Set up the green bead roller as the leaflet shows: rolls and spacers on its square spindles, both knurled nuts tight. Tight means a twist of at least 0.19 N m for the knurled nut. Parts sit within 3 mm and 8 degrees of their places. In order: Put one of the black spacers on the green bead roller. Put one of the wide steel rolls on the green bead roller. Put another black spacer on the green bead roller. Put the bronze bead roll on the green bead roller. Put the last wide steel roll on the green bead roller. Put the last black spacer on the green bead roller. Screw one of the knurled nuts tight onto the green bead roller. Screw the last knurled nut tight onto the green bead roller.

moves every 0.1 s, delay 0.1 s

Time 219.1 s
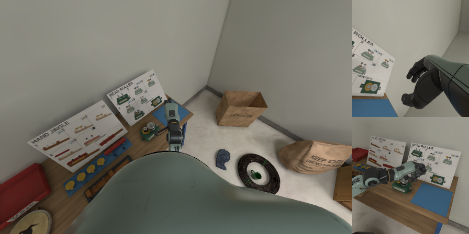C556 R482657371493570571494428569045t519524648i531588650m509588649r487548579e491666228

hold
hold
hold
hold
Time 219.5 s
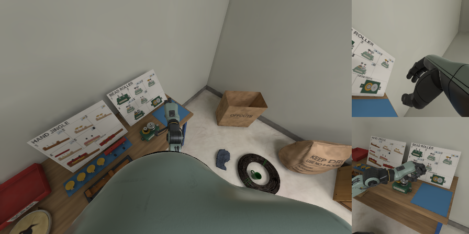C556 R482657371493570571494428569045t519524648i531588650m509588649r487548579e491666228

done
